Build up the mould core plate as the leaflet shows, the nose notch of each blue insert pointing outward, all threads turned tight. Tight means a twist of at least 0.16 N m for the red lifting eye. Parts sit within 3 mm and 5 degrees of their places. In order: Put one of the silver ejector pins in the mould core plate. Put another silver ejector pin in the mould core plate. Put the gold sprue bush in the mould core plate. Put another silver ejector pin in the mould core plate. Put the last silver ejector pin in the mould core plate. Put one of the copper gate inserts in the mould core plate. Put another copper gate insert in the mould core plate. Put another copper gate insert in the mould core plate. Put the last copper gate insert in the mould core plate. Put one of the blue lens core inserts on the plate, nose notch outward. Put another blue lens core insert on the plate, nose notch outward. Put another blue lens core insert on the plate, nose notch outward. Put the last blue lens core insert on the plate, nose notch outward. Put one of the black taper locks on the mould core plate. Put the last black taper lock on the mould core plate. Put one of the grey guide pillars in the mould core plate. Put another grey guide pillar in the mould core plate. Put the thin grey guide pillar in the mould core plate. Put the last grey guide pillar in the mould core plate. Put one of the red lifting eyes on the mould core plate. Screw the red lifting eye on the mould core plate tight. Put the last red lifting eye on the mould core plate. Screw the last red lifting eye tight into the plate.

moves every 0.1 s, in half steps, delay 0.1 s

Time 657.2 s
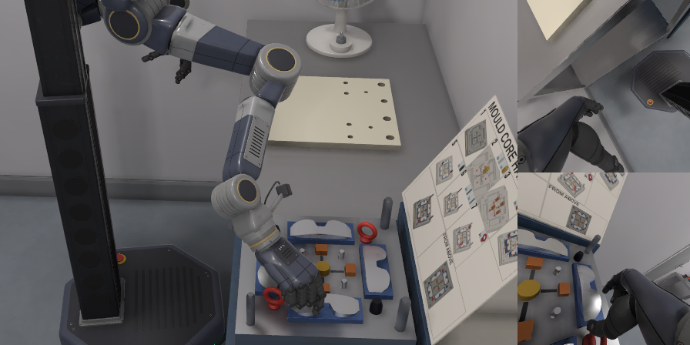C538 R521749471512599491578485439036t520511625i515579625m506544574r490540566l479539560e508680561 L432755694432573505427434481096t515512623i521394624m504394625r487393622l472396602e372709683

R458500481t494505499e493502475
R450500495t492501499e494502483
R451502515t490496500e497506501
R463502533t493492500
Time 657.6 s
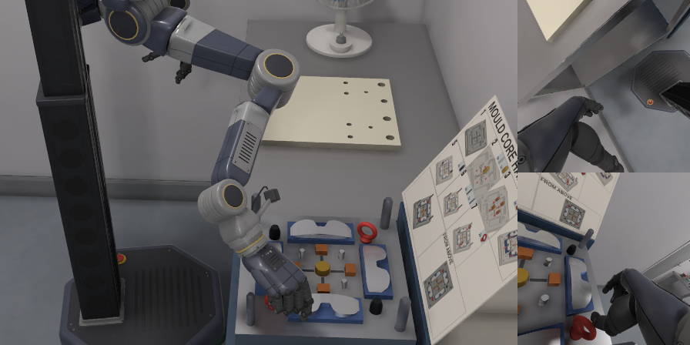C538 R513748468511599491578485439025t516522624i515579625m506544574r490540566l479539560e506680556 L432755693432573505427434481096t515512623i521394624m504394625r487393622l472396602e372709683

R485502543t497492500
R504500545t500493500
R516500536t502493500
R520500525t504495501
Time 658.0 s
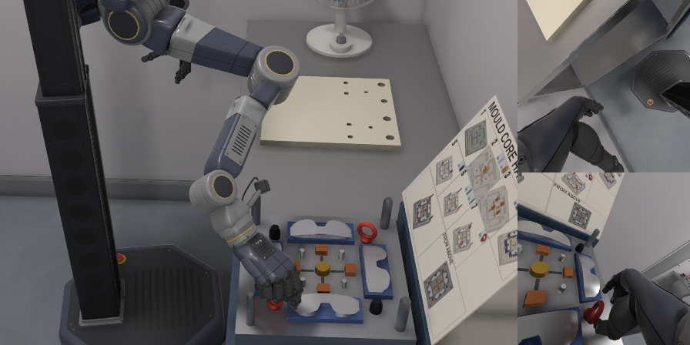C538 R511749476512599490578485439032t509515624i515579625m506544574r490540566l479539560e507682562 L432755694432573505427434481096t515512623i521394624m504394625r487393622l472396602e372709683

R519500512t506497501e506492513
R517498500t506500501e504490501
R514498493t506503500e501494496
R513498488t504505500e500496494
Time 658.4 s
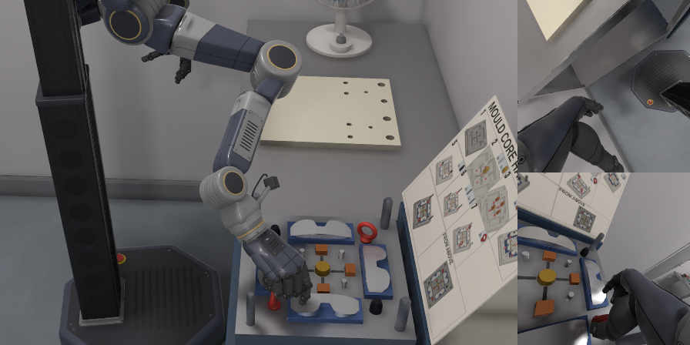C538 R516749478512599491578485439039t514508624i515579625m506544574r490540566l479539560e508680565 L432755694432573505427434481096t515512623i521394624m504394625r487393622l472396602e372709683

R512498486t503507500e499498491
R512496486t501509500e499498491
R512496486t500512500e500496489
R513498484t499516500
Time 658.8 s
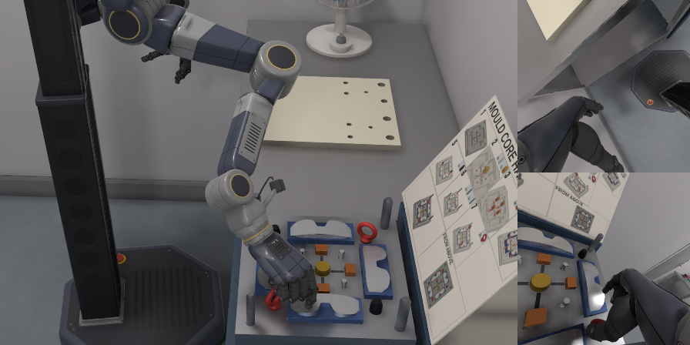C538 R518749476511599491578486439044t518503624i515579625m506544574r490540566l479539560e508680564 L432755694432573505427434481096t515512623i521394624m504394625r487393622l472396602e372709683

R512498487t498519500
Rt497523500
Rt496526499
Rt495529498
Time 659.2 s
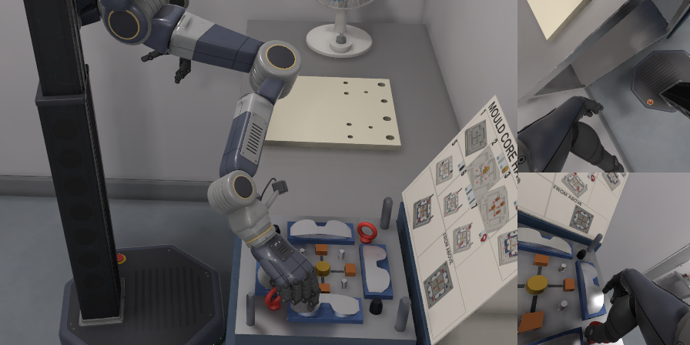C538 R519749475511599491578486439046t519501624i515579625m506544574r490540566l479539560e508679562 L432755694432573505427434481096t515512623i521394624m504394625r487393622l472396602e372710683

Rt495531498
Rt495533497
R506498490t496535496
Rt495536495
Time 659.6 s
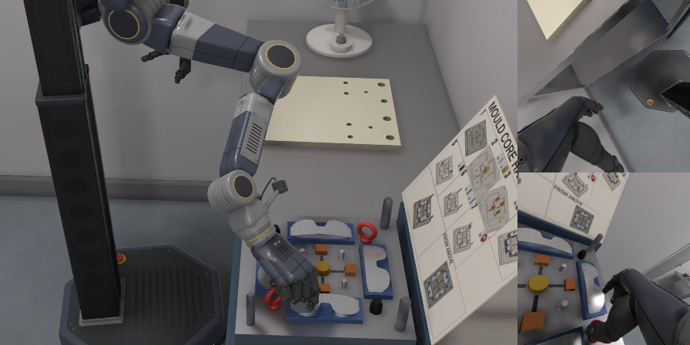C538 R519749475511599492578486439043t518504624i515579625m506544574r490540566l479539560e508679563 L432755694432573505427434481096t515512623i521394624m504394625r487393622l472396602e372710683

R507498488t495536494
Rt495537493
Rt495537493
Rt494537493
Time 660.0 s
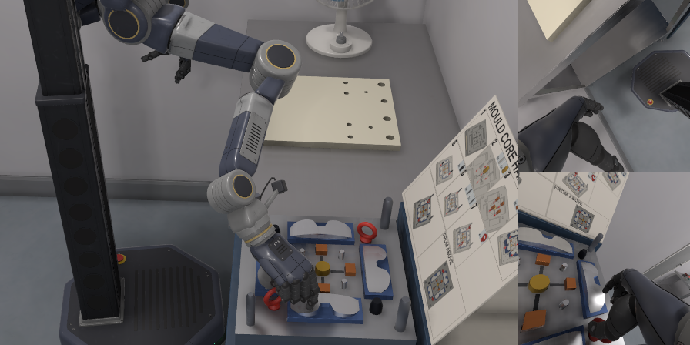C538 R518749476511599492578487439038t517508624i515579625m506544574r490540566l479539560e508680563 L432755694432573505427434481096t515512623i521394624m504394625r487393622l472396602e372710683

R506496490
R501496496t494537492
R495496502
R490494509
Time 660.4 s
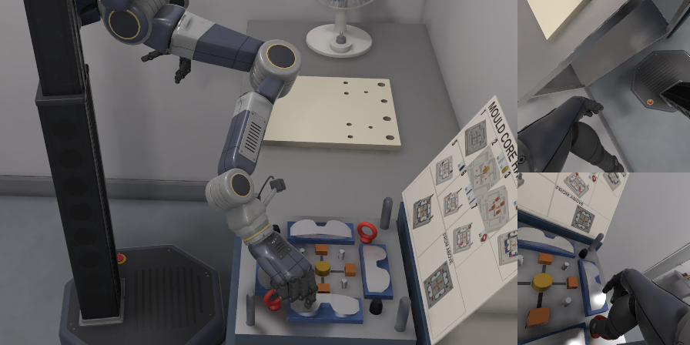C538 R517749477511599492578486439032t515514625i515579625m506544574r490540566l479539560e508680564 L432755694432573505427434481096t515512623i521394624m504394625r487393622l472396602e372710683

R493482506t496529492
R498466499t497524493e506482502
R500446496t498519494e510468502
R497430497t497515495e512460503
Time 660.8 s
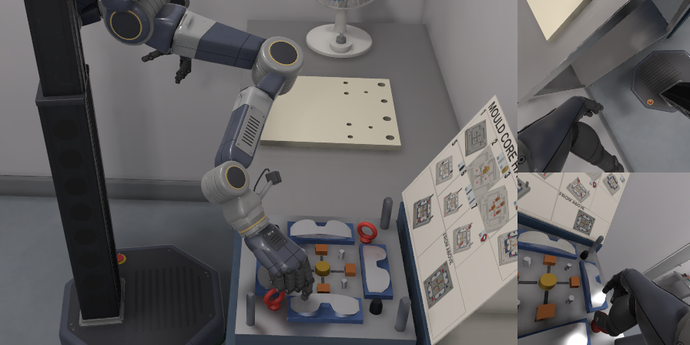C538 R516745479512599491578485439017t514529622i515579625m506544574r490540566l479539560e509679566 L432755694432573505427434481096t515512623i521394624m504394625r487393622l472396602e372709683

R480428518t500494502
R461424543t503478506
R449426562t504476505e510468539
R446430569t503483503e508466538
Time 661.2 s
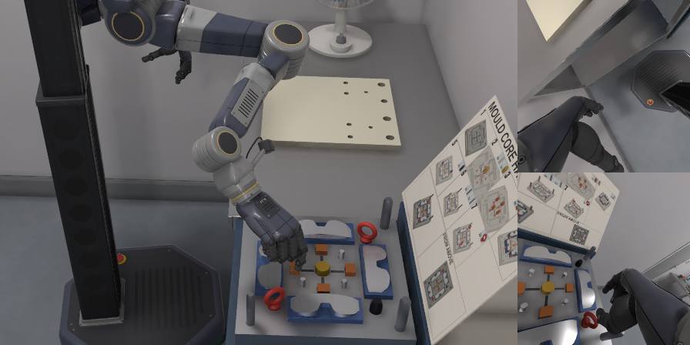C538 R511729484512599490578485439019t513527623i515579625m506544574r490540566l479539560e512671570 L432755693432573505427434481096t515512623i521394624m504394625r487393622l472396602e372709683

R448438565t501491501e506468533
R453448559
R462464547
R471480534
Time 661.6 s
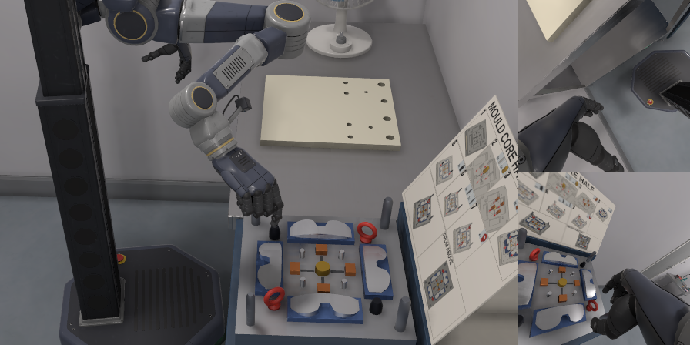C538 R501716498512599490578484439032t515514625i515579625m506544574r490540566l479539560e513665578 L432755694432573505427434481096t515512623i521394624m504394625r487393622l472396602e372709683

R481492520
hold
hold
hold
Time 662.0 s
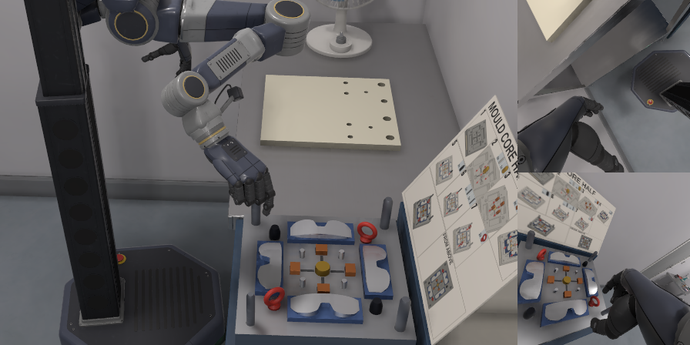C538 R498715502512599491578485439032t515514625i515579625m506544574r490540566l479539560e513664580 L432755694432573505427434481096t515512623i521394624m504394625r487393622l472396602e372709683

R497498501
hold
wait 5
R496500499
hold
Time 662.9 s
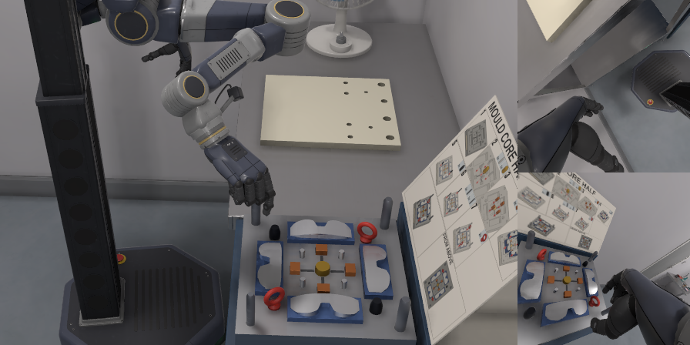C538 R498715502512599491578485439032t515514625i515579625m506544574r490540566l479539560e513664580 L432755694432573505427434481096t515512623i521394624m504394625r487393622l472396602e372709683

hold
hold
hold
hold
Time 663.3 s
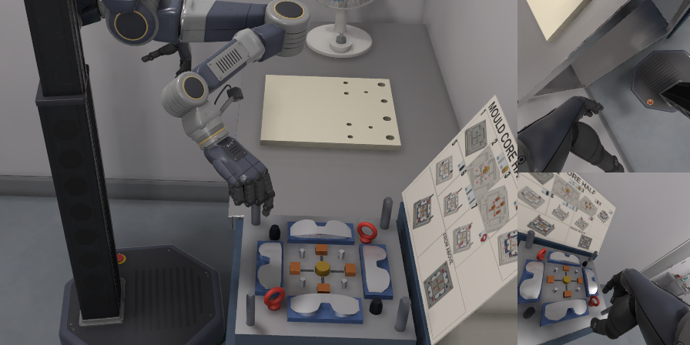C538 R498715501512599491578485439032t515514625i515579625m506544574r490540566l479539560e513664580 L432755694432573505427434481096t515512623i521394624m504394625r487393622l472396602e372709683

hold
hold
hold
hold
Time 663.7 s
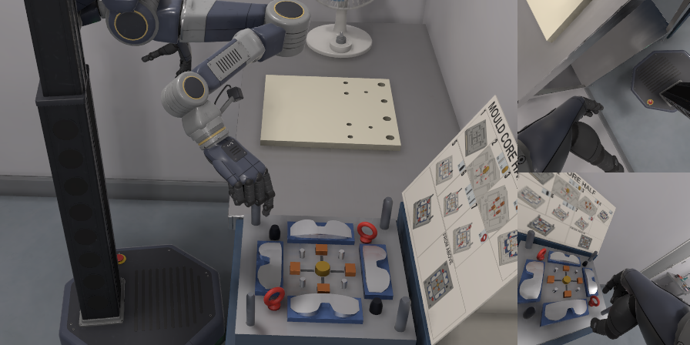C538 R498715502512599491578485439032t515514625i515579625m506544574r490540566l479539560e513664580 L432755694432573505427434481096t515512623i521394624m504394625r487393622l472396602e372709683

done
